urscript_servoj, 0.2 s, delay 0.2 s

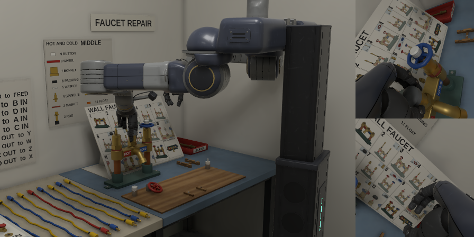R joints 73 94 -85 111 67 -67 50, 491 -304 1092, 0 0 -100, 99 -13 0, 28, tips 15 25 124, 23 68 125, 6 68 125, -10 40 66, -21 39 59. L joints 12 87 -101 73 89 -42 3, 542 -80 989, -1 0 -100, -51 86 1, 23, tips 15 -28 124, 24 -66 126, 7 -66 126, -10 -40 61, -21 -40 55. Torso joints 649. Base. Camera -394 1158 1380, 50 -84 -20, -86 -51 0
servoj([1.2784, 1.6338, -1.4911, 1.9341, 1.1736, -1.1775, 0.8813]) # right
rq_move(180) # right
set_thumb([0.015, 0.025, 0.124]) # right
set_index([0.023, 0.068, 0.125]) # right
set_middle([0.006, 0.068, 0.125]) # right
set_ring([-0.010, 0.040, 0.066]) # right
set_little([-0.021, 0.039, 0.059]) # right
servoj([0.2144, 1.5185, -1.7616, 1.2750, 1.5459, -0.7302, 0.0512]) # left
rq_move(195) # left
set_thumb([0.015, -0.028, 0.124]) # left
set_index([0.024, -0.066, 0.126]) # left
set_middle([0.007, -0.066, 0.126]) # left
set_ring([-0.010, -0.040, 0.061]) # left
set_little([-0.021, -0.040, 0.055]) # left
set_torso([0.649])
set_base([0.000, 0.000, 0.0000])

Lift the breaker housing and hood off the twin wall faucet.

servoj([1.2790, 1.6325, -1.4937, 1.9351, 1.1708, -1.1761, 0.8826]) # right
set_ring([-0.010, 0.040, 0.065]) # right
set_little([-0.022, 0.039, 0.058]) # right
servoj([0.1397, 1.4583, -1.6897, 1.3935, 0.9378, -1.0409, 1.0270]) # left
rq_move(234) # left
set_thumb([0.016, -0.041, 0.120]) # left
set_index([0.023, -0.059, 0.124]) # left
set_middle([0.006, -0.059, 0.123]) # left
set_ring([-0.010, -0.041, 0.057]) # left
set_little([-0.021, -0.040, 0.052]) # left
